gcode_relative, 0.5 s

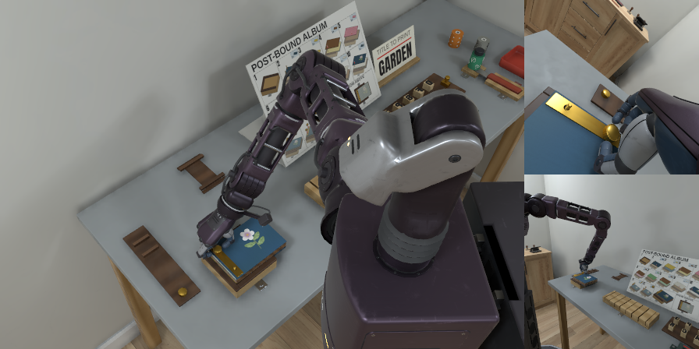R 308 -331 858, 0 0 -100, 83 55 0, 16, tips 14 19 91, 14 59 92, 5 37 62, -9 34 55, -19 33 49. Base. Camera 214 313 1895, -1 -64 -77, -100 2 0

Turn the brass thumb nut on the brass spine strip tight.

G91 G1 X0.6 Y-0.6 Z-0.1 A0.2 B0.0 C17.3 S16.1
M100 (little) 0.8 0.0 1.0
